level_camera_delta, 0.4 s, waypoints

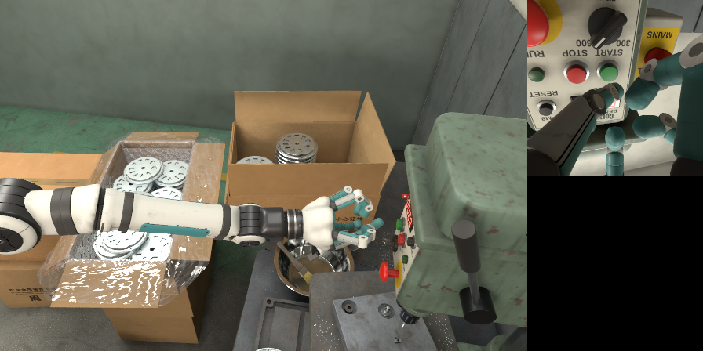R 224 584 489, 100 0 3, -2 -77 64, 18, tips 0 1 146, 25 -8 111, 15 20 108, -15 21 112, -24 -8 112. Camera 1763, 0 68 73, 100 0 0

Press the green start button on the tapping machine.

R509500499500500500503t500500500i501499497m501503500r499501497l499500497
